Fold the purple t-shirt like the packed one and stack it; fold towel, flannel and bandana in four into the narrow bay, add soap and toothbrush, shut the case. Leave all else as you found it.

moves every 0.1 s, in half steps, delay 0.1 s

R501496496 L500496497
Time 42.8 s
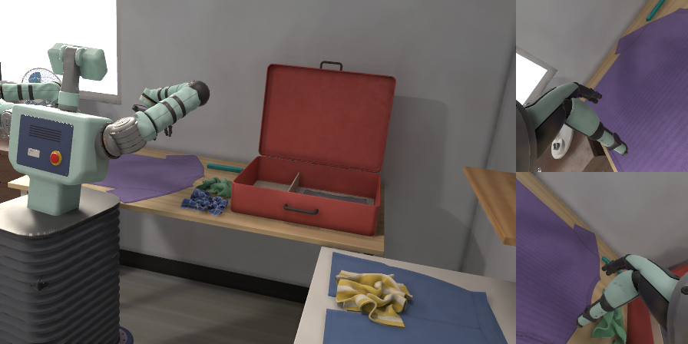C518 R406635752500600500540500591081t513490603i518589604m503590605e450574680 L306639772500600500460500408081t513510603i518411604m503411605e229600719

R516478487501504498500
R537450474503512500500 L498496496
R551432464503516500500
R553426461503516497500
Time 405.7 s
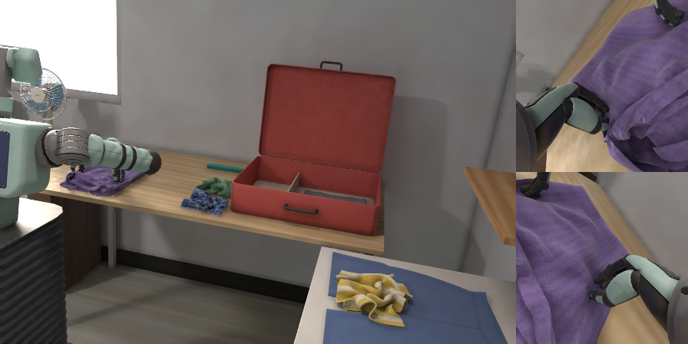C518 R362686737500600501512499599013t512527604i518552606m503553605e411636660 L314686750500600500462501408013t513473605i517447605m504447606e233634706

R493500474t500499501m500499500 L493500474
R493502474 L493500474t500502500i501501500
R495502472 L493500474i500501500
R495500472t501499500 L493500474
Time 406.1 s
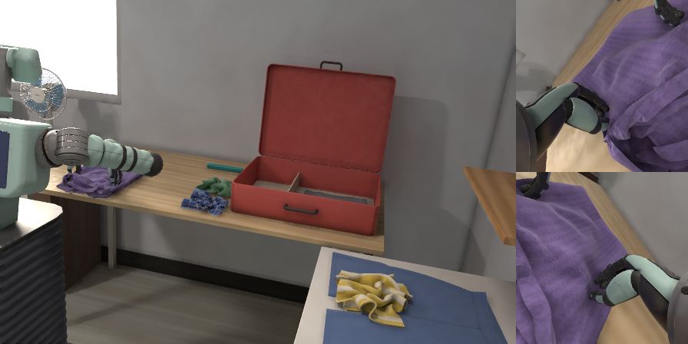C518 R360686732500600501512499599013t512527605i518552606m503553605e413637658 L312686744500600501462501408013t513473605i518447605m504447606e230635705

R492502472 L493500474m500501500
R492502472i500499499 L492500472
R495502472 L492500472
R493502471 L493500474
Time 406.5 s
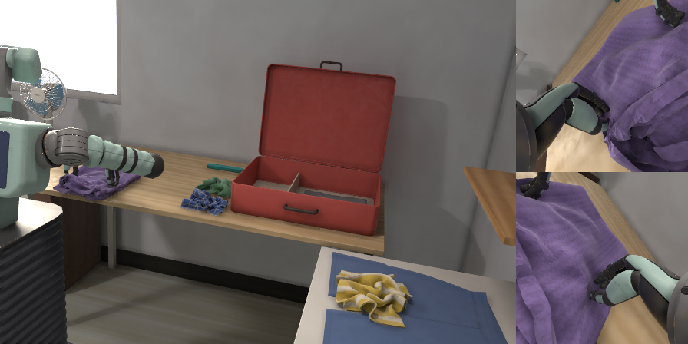C518 R359686726500600501512499599013t513527605i518552605m503553605e415637656 L311686739500600501462501408013t513474605i518448605m504448605e228635704

R493500471 L493500474
R495502472m500499501 L492502472t499501500
R493502474t500498500 L492500472m499500499
R492502472i500500501 L493500474
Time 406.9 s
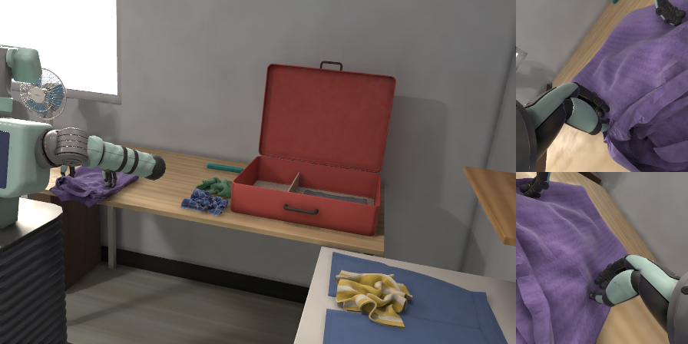C518 R358686721500600501512499599013t513527605i518552605m503552605e416638654 L309686734500600501462501408013t513474605i518448605m504448605e225636703

R493502471 L495502472
R495502472 L493502471
R495502472 L492500472t500502500i499500500m501499501
R494502479 L494500482
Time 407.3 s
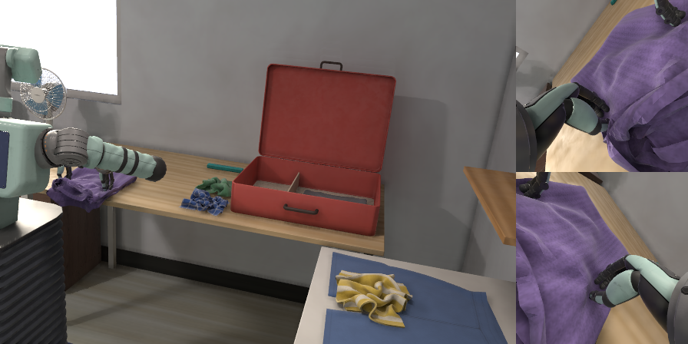C518 R356686715500600501512499599013t513526604i518552606m503552606e417639652 L308686728500600501462501408013t512473604i518448605m503448605e224637702

R498502490
Lt501502500
hold
Rm500501500
Li501500500
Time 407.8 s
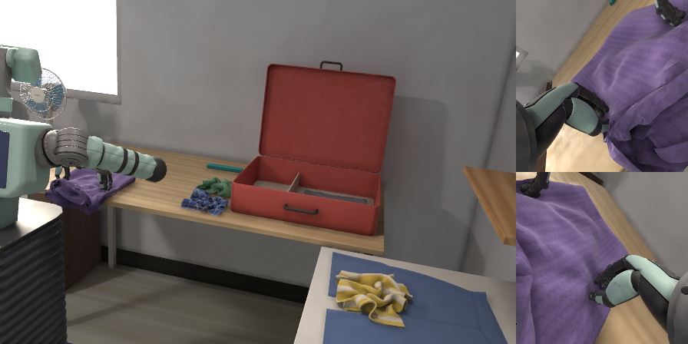C518 R356686713500600501512499599013t513526604i518552606m503552605e418639651 L307686726500600500462501408014t513474604i517448605m504448605e223637702

Ri500501499
Rt500500501 Lt500501501
R500496497 L500496497
R500484497 L500486497
R500478497t500499500 L500482497m499500500
Ri500500501
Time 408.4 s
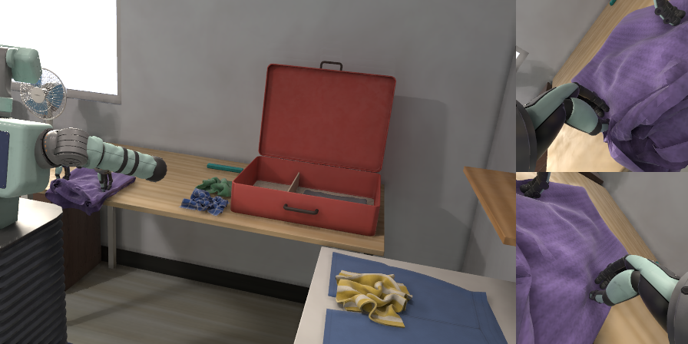C518 R356685713500600500512500599013t513526605i518553605m503552605e418639652 L307685726500600500462500408014t513474605i518448605m504448605e223636702

R500494497 L500494497t500499500
Rt500500499
Lm501500500
hold
hold
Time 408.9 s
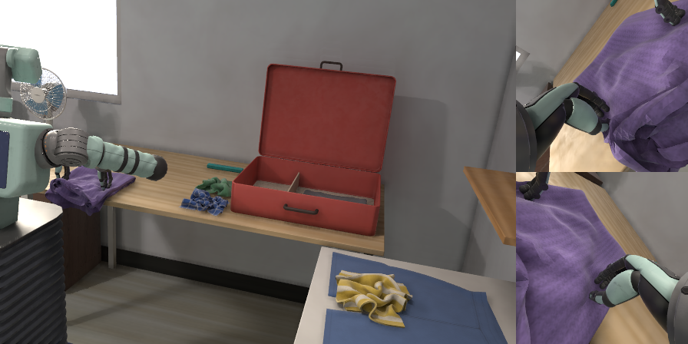C518 R356683713500600500512500599014t513526604i518553606m503553606e418638652 L307684726500600500462500408014t513474605i518448605m503448605e223636703

R500498500
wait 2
R500498497
hold
B499500500
B497500500
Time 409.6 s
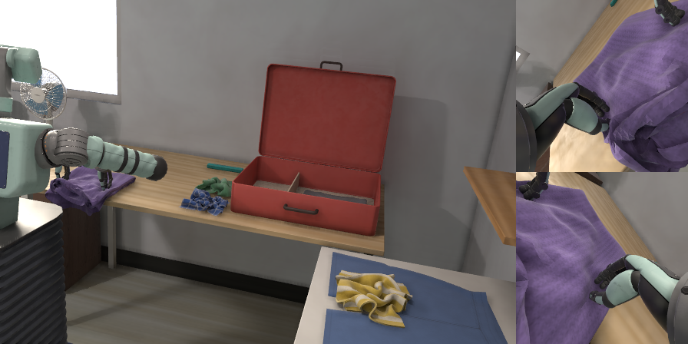C518 R356683713500600500512500599014t513526604i518553606m503553606e418638652 L307684726500600500462500408014t513474605i518448605m504448605e223636703

L500496497 B496500500
B495500500
B494500500
B493500500
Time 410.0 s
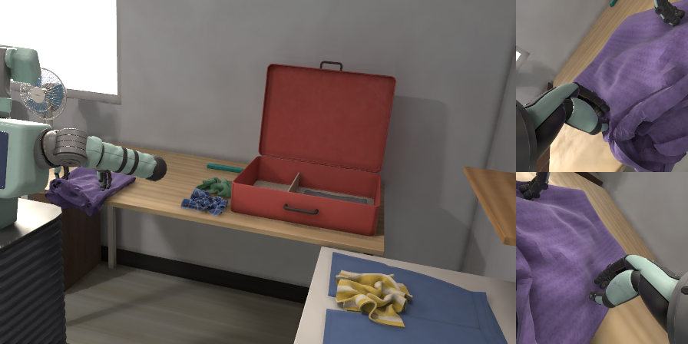C518 R355683711500600500512500599014t513526604i518553606m503553606e418638650 L307684724500600500462500408014t513474605i518448605m504448605e223636701

B492500499
B491500499
B490500500
B490500500
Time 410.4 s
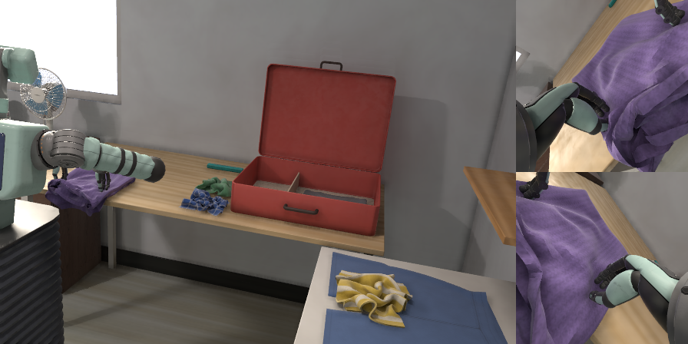C518 R355683708500600500512500599014t513526604i518553606m503553606e417638647 L306684721500600500462500408013t513473605i518448605m504448605e222636698

B490500500
B490500500
B490500499
B490500499
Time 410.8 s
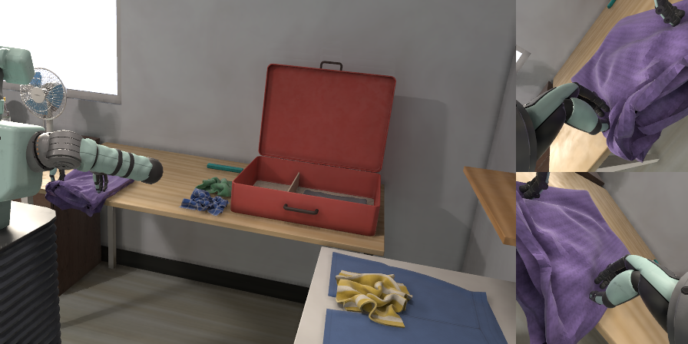C518 R354683704500600500512500599014t513526604i518553606m503553606e416638642 L305684716500600500462500408013t513473605i518448605m504448605e221636693

B491500500
B492500500
B492500500
B493500500
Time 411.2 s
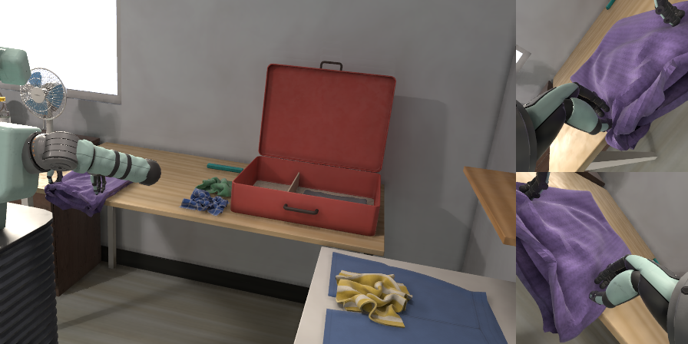C518 R353683700500600500512500599014t513526604i518553606m503553606e415638638 L304684712500600500462500408013t513473605i518448605m504448605e220636690

B495500500
B496500500
B497500500
hold
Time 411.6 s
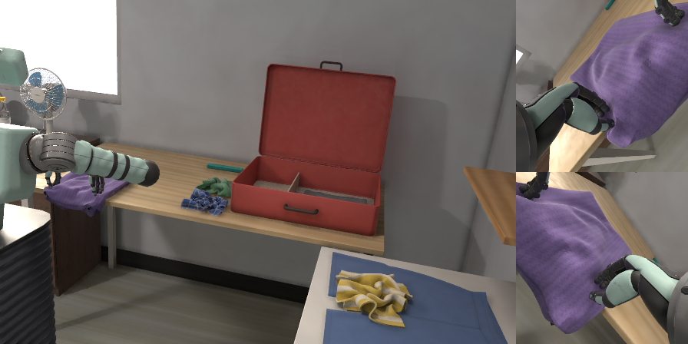C518 R352683697500600500512500599014t513526604i518553606m503553606e414638636 L304684710500600500462500408013t513473605i518448605m504448605e219636687

hold
hold
B499500500
hold
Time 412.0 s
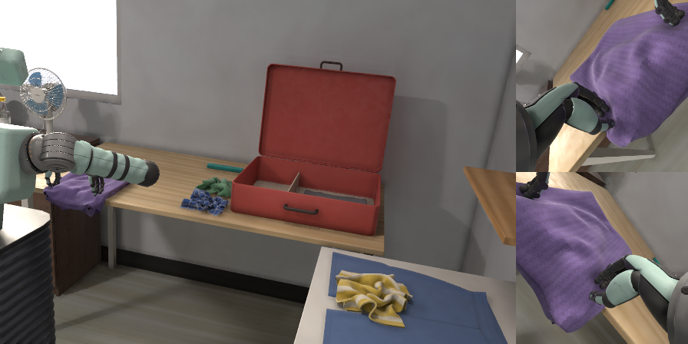C518 R352683697500600500512500599014t513526604i518553606m503553606e414638636 L304684710500600500462500408013t513473605i518448605m504448605e219636687

B498500499
hold
B498500500
B497500500
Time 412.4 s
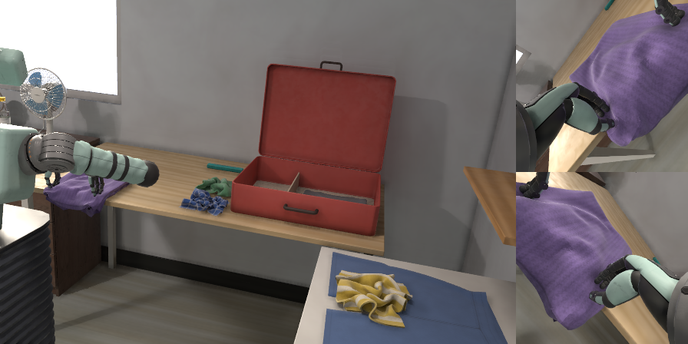C518 R352683696500600500512500599014t513526604i518553606m503553606e414638635 L303684709500600500461500408013t513473605i518448605m504448605e219636686

B497500500
B497500500
B496500500
B496500500
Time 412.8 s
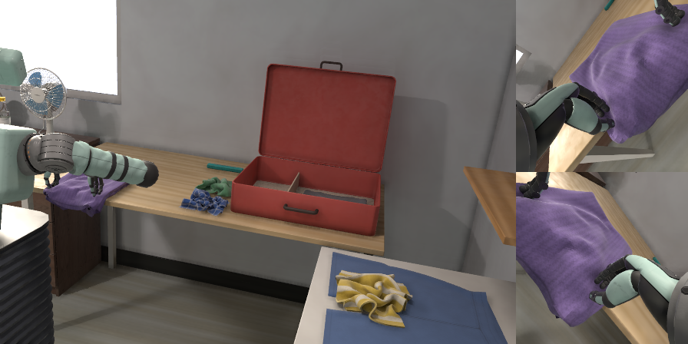C518 R352683695500600500512500599014t513526604i518553606m503553606e414638633 L303684708500600500461500408013t513473605i518448605m504448605e219636685

B496500500
B496500500
B495500500
B495500500
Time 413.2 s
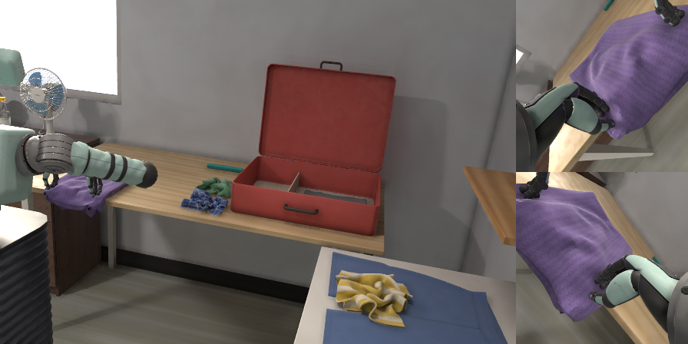C518 R351683693500600500512500599014t513526604i518553606m503553606e413638632 L303684706500600500461500408013t513473605i518448605m504448605e218636683

B495500500
B495500500
B495500500
B495500499
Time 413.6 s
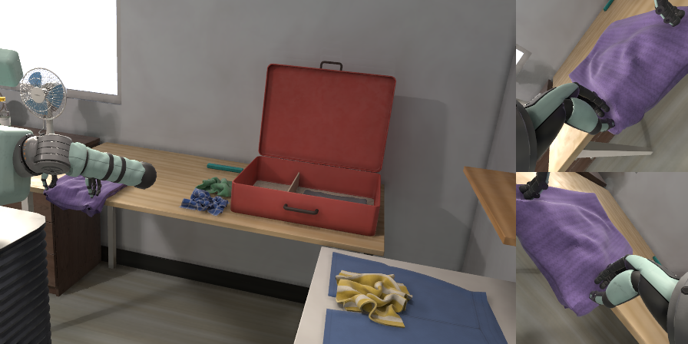C518 R351683691500600500512500599014t513526604i518553606m503553606e413638629 L302684704500600500461500408013t513473605i518448605m504448605e218636681

B495500499
B494500500
B494500500
B495500500
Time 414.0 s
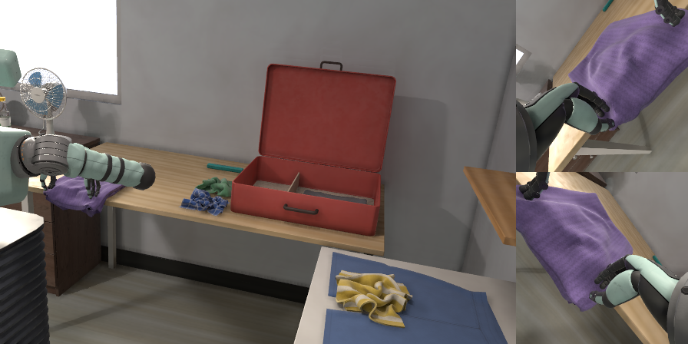C518 R350683689500600500512500599014t513526604i518553606m503553606e412638627 L302684702500600500461500408013t513473605i518448605m504448605e217636679

B495500500
B495500500
B495500500
B495500500
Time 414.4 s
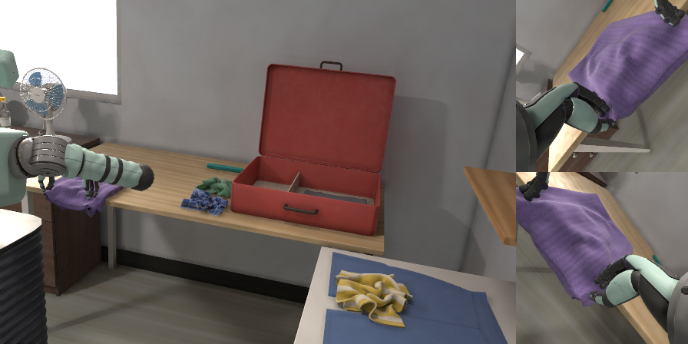C518 R350683686500600500512500599014t513526604i518553606m503553606e411638625 L301684699500600500461500408013t513473605i518448605m504448605e217636677

B495500500
B495500500
B496500500
B496500499
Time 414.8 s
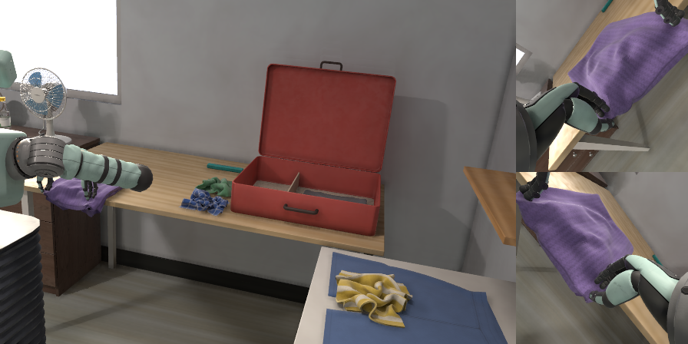C518 R349683684500600500512500599014t513526604i518553606m503553606e411638623 L301684697500600500461500408013t513473605i518448605m504448605e216636675

B496500499
B496500500
B497500500
B497500500
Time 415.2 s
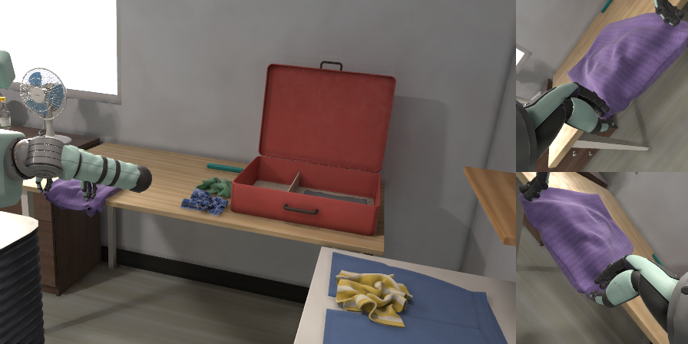C518 R349683683500600500513500599014t513526604i518553606m503553606e411638621 L300684695500600500461500408013t513473605i518448605m504448605e216636673

B497500500
B498500500
B498500500
hold
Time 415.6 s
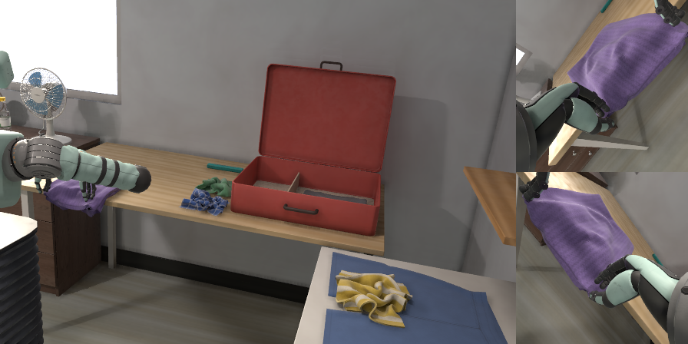C518 R349683681500600500513500599014t513526604i518553606m503553606e410638620 L300684694500600500461500408013t513473605i518448605m504448605e216636672

B499500500
hold
hold
hold
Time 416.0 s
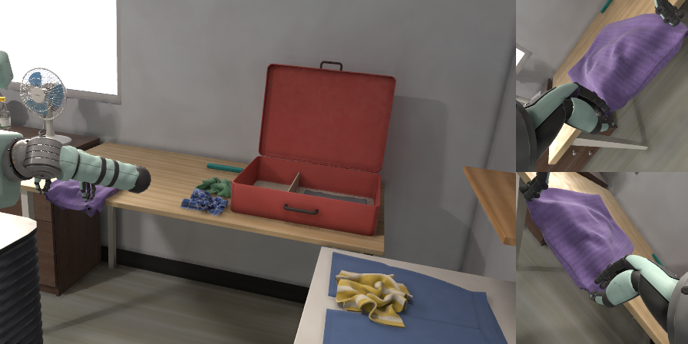C518 R348683681500600500513500599014t513526604i518553606m503553606e410638619 L300684694500600500461500408013t513473605i518448605m504448605e216636671

hold
R497494487514500496500t500498501i500502500m500502500 L496494486514498496500t500502500i500498500m500498500
R495492475528502492500t500497501i500503500m500503500 L492490475528498492500t500503500
R494492469532502493500t500496501i500504500m500504500 L490490471532498493500t500504500i500496500m500496500
R493492471532502493500t500498500i500502500m500502500 L490490471533496491500t500502500i500498500m500498500
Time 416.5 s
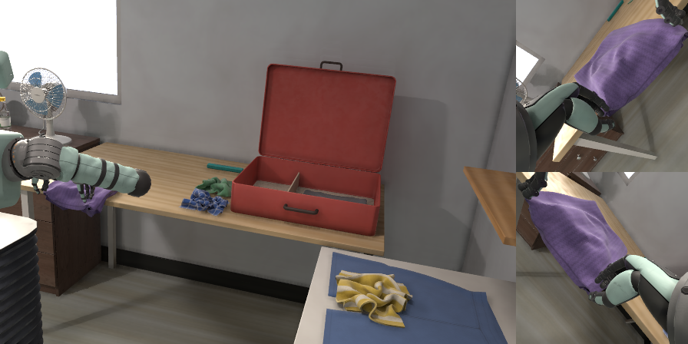C518 R348683678504599513513486598018t513524605i518555606m503555606e411640617 L299683691504599513462514408017t513475605i518446605m504446605e214638670

R495494472532502493500t500496500i500504500m500503500 L492490472532496490500t500504500i500496500m500496500
R495494475532502493500t500499500i500501500m500501500 L490494474532496490500t500502500i500498500m500498500
R495500481532502493500t500495500i500505500m500505500e495528481 L493500481530496491500t500506500i500495500m500495500e497530482
R496508486532502493500t500499500i500501500m500501500e493524484 L496506486530498491500t500502500i500498500m500498500
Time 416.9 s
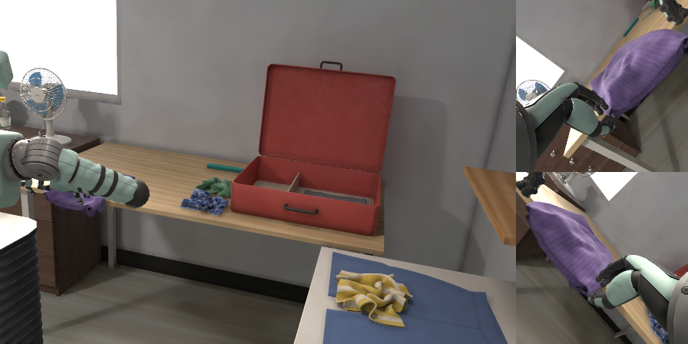C518 R347681673509593537513462592024t512521605i518558606m503558606e411648611 L297682686510592537467538414024t512479605i518442605m504442605e211646665

R498510490529502493500t500494500i500506500m500506500 L498510490530498491500t500506500i500494500m500494500
R498510490529502493500t500499500i500501500m500501500 L496512492528498492500t500502500i500499500m500499500
R498512490529502493500t500494500i500506500m500506500 L496510492528500492500t500507500i500494500m500494500
R499512492529502493500t500499500i500500499m500501500 L498510490530500491500t500502500i500499500m500499500
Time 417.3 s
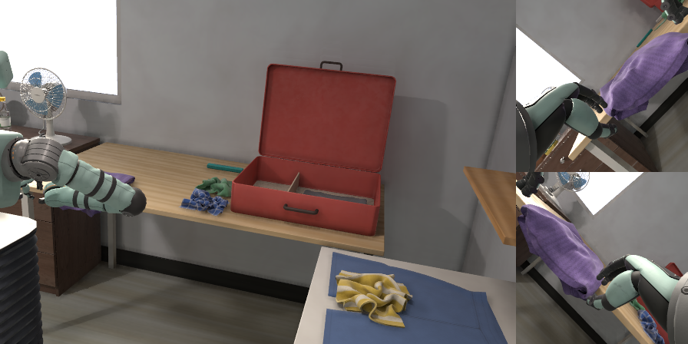C518 R347684672515581556512442581032t512517605i518562606m503562606e409653607 L297684685515581556471558424033t512483605i518438605m504438605e211652661

R499512492529500493500t500494500i500505500m500506500 L498512490530498491500t500506500i500494500m500494500
R496510492531500494500t500499500i500501500m500500499e489518494 L496512492529498490500t501501500i500499500m500499500e509520489
R498510490531502494500t500494499i500506500m500505499e487518497 L496512492529498490500t501506500i500493500m500494500
R498512493529502493500t500499500i500501500m500501500 L498512493528498492500t500502500i500498500m500499500
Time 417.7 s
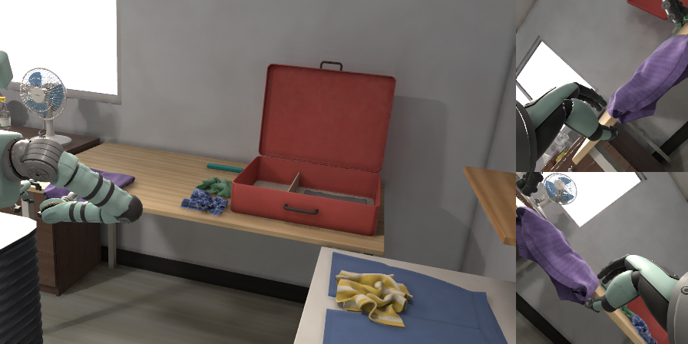C518 R347686671519566573509425565040t512513605i518566606m503566605e407658604 L296686684519565573476576439041t513488605i518434605m504434606e212657657

R498516496529500493500t500493500i500506500m500506500 L498514496528500492500t500507500i500494500m500493500
R501518498529500493500t501498500i500502500m500502500 L500518497530500491500t500502500i500499500m500498500
R501518498529500493500t501493500i500507500m500507500 L500520500530500491500t500507500i499494500m500493500
R501520498529500493500t500498500i500502500m500502500 L500520500528500492500t500503500i499497500m500498500
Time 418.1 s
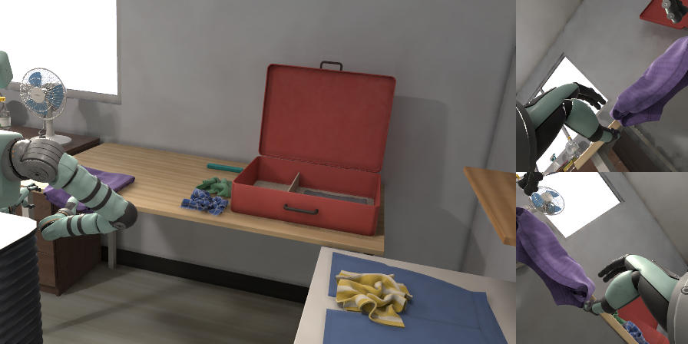C518 R347690671522546586505412546049t513509605i518570606m503570605e403663602 L296690684522546586482589457051t513493605i518429606m504429606e214662654

R500520500529502493500t500493500i500507500m500507500 L498520499528500492500t500507500i500492500m500493500
R500520500531502494500t500497500i500503500m500503500e469524500 L498520499529500490500t500503500i500497500m500497500e526524485
R501520498531500494500t500492500i500507500m500508500 L500520500529500490500t500508500i500493500m500492500
R500518500526500493500t500490500i500508500m500510500 L500518503528498492500t500508500i500492500m500492500
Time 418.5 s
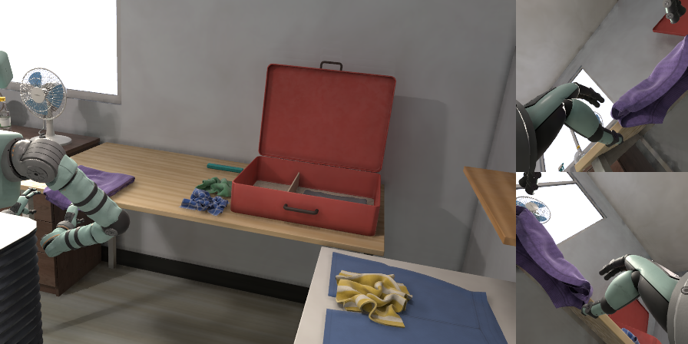C518 R347694671525524594501403524060t513503605i518576606m503576605e397669601 L296694685525524594489597478063t513498605i518422606m504423606e218668650

R500510500517500496500i500508500 L500510500517498496500
hold
Lt500501500
hold
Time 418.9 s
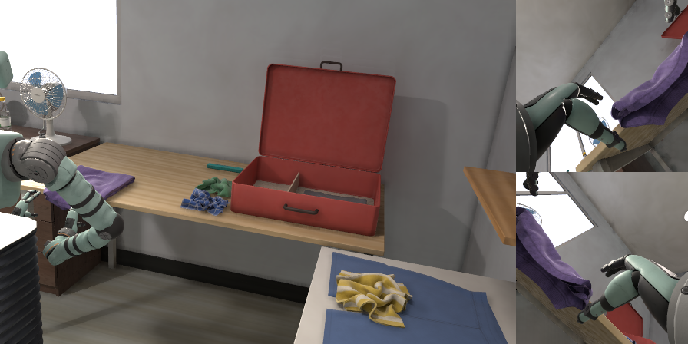C518 R347696672525513596498401514079t513494605i518585606m503585605e393672600 L296696685525514596492599488079t513506605i518414605m503415606e222672647

R500498500t500498500i500501500m500501500 L500496500t500502500i500499500m500498500
R504496508 L501492508
R507494516t500497499i500503499m500503500 L503488515t500503499i500498499m500497499
R510496519 L505486519
R510496519t500498499i500503499m500503500 L506486521t500503499i500496499m500497500
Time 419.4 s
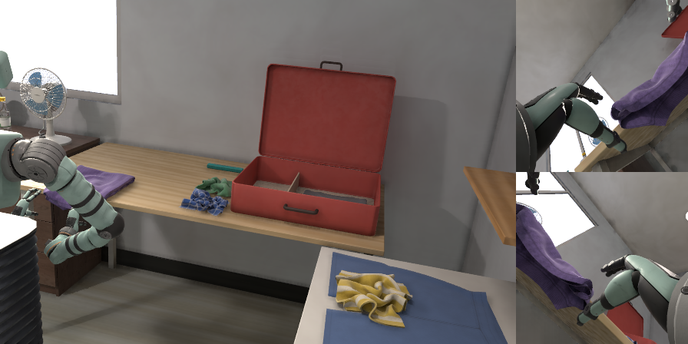C518 R348696674525514596498401514081t513492604i518586605m503587605e393672601 L297695687525514596492599488081t512508604i518414605m503413606e222671648

R509494520i500502499 L505486519
R509494520497500500500 L503486521500502500500t500501500
R508496522t500499500 L506490524
R508496525500500500500 L507496526
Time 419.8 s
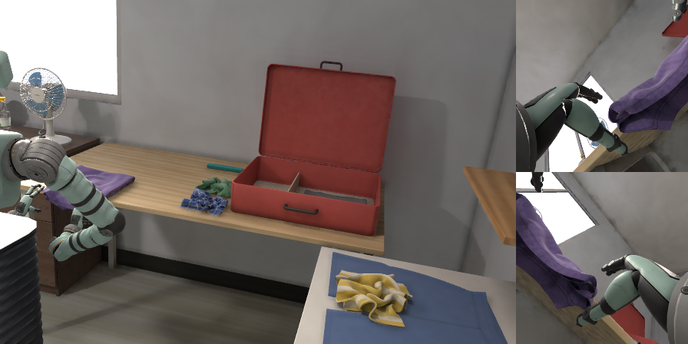C518 R350695679525514596499401515081t513490603i518587605m503589605e394670603 L298692692525514596491599488081t512511603i518412605m503410605e223669651

R507496526 L507498526e514492514
R507498526 L507498526e516492516
R507498526 L508498525
R507498526 L507496526
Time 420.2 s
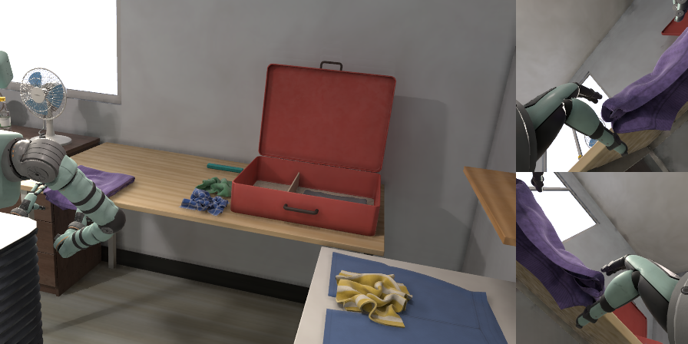C518 R352695685525514596498401515081t513489603i518585605m503589605e393669606 L300692698526514596491599488081t512510603i518412605m503410605e225667653

R508496528e492490522 L505496525
R508496528 L507498526
R507498526 L507498526
R506498524 L506498524
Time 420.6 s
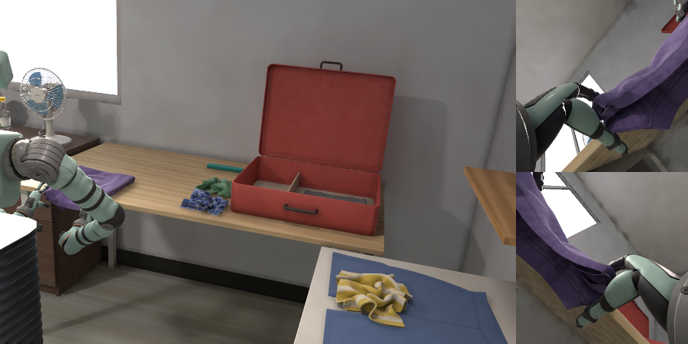C518 R354695691525514596498401515081t513489603i518585605m503589605e391668610 L301692705526514596492599488081t512510603i518412605m503410605e228666655

R504496514
L500496503
hold
hold
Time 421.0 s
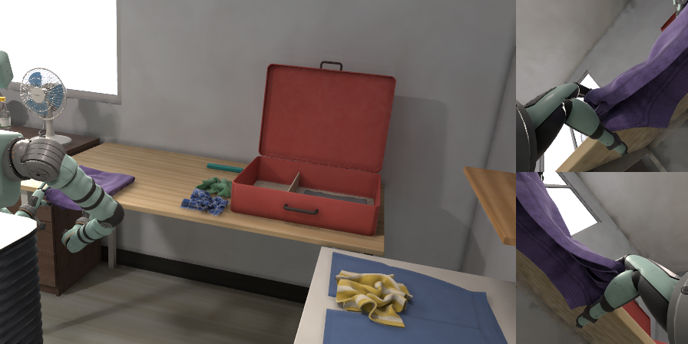C518 R355695695525514596499401515081t513489603i518585605m503589605e390667612 L302693708526514596491599488081t512510603i518412605m503410605e229666656

hold
Ri500501500 Lt500498501i500501501m500501500
R498494499t500504501i500499500m500499500 L500494497t500496501i500502501
R498490499t500513503i500494502m500495501 Lt500492502i500505501m500503500
R500490500t500524504i499486503m501491501 L501492498t500497501i500503501m500505500
R500490500t501532502i499479501m501487500 L501492498t500497500i500504500
